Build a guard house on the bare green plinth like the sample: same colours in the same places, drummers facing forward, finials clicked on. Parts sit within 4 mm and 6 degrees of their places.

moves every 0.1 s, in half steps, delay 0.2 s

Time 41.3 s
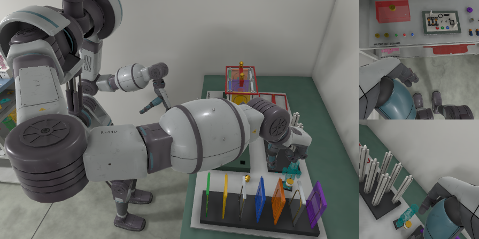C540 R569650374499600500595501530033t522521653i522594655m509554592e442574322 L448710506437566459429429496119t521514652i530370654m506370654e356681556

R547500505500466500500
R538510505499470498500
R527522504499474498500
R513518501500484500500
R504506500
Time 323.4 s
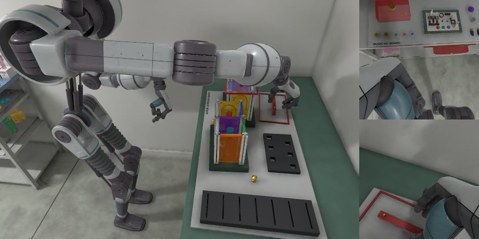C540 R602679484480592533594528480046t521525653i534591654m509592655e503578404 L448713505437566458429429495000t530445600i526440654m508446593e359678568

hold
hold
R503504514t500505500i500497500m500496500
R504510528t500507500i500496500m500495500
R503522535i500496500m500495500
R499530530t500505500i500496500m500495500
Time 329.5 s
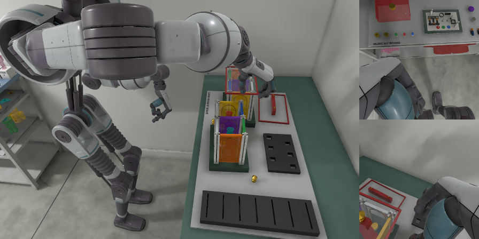C540 R561637450491596525598514484046t521524653i534591655m509591655e474540354 L448713505437566459430429495000t530445600i526440654m508446593e359678568

R584512573496502501500e563520596
R584516573496502501500e557526598
R583522571496502501500e553536600
R580530568496504501500e549542599
R570554561497504503500e546558598
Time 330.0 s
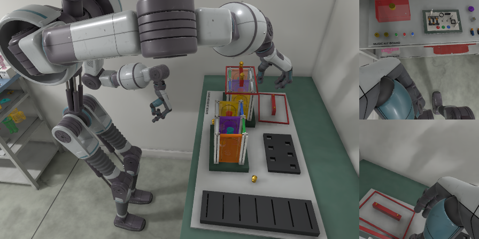C540 R583640469487597523597517482046t521524653i534591655m509592655e492545379 L448713505437566459430429495000t530445600i526440654m508446593e359678568

R558574551e537566586
R546586536498502501500e525566572
R527602520496502501500e520570557
R511610506496504501500e513570540
R506596500e507558525
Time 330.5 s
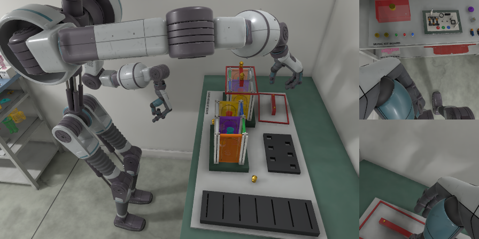C540 R600655484484597521596520479046t521524653i534591655m509592655e502560403 L449713505437566458429429495000t530445600i526440654m508446593e359678568

R501578497e503552514
R499552498e501542504
R499520498499500498500e499520498
hold
hold
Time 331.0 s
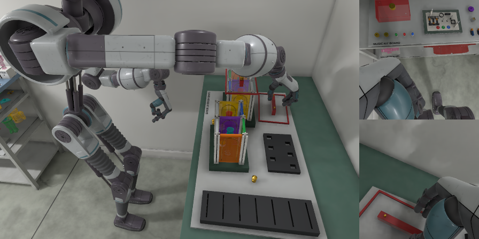C540 R602677485483597519595521478046t521524653i534591655m509592655e504575410 L448713505437566458429429495000t530445600i526440654m508446593e359678568

hold
R500502500
hold
R501504508t500505500i500495500m500496500
R502510521t500506500i500494500m500494500
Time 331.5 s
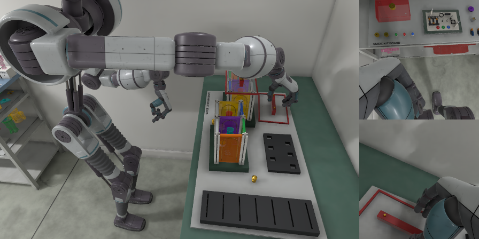C540 R601678485484597519595521478046t521524653i534591655m509592655e504576410 L448713505437566458429429495000t530445600i526440654m508446593e359678568

R501518530t500506500i500494500
R500528528t500505500i500494500m500494500
R498534522t500504500i500494500m500494500
R494540513t500504500i500494500m500494500
R495528504t500504500i500494500m500494500
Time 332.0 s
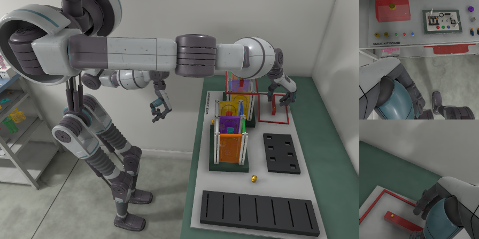C540 R602681490483597519595521478033t521531653i534584655m509585655e505579414 L448713505437566458429429495000t530445600i526440654m508446593e359678568

R496514501t500504500i500494500m500494500
Rt500505500i500493500m500494500
Rt500505500i500493500m500494500
Rt500505500i500493500m500499500
Rt500506498i499496498m500497498
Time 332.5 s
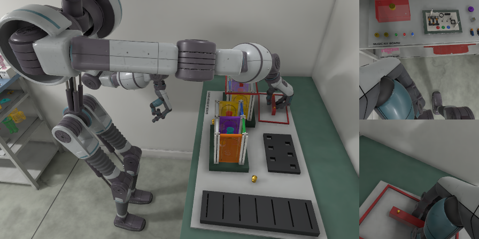C540 R601687492484597519595521478017t522537653i534575655m509575655e505583416 L448713505437566458429429495000t530445600i526440654m508446593e359678568

Rt501517494i498492496m500493496
Rt503526490i497488494m499488494
Rt503528490i497486495m499488495
Ri497486495m499488495
hold
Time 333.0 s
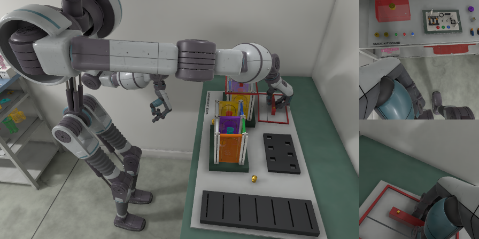C540 R601687492484597519595521477011t521540653i534571655m509572654e505584416 L448713505437566458429429495000t530445600i526440654m508446593e359678568

hold
R500498500e501494504
R500494500e501490504
R500478500e501482497
R500458500
R500434500
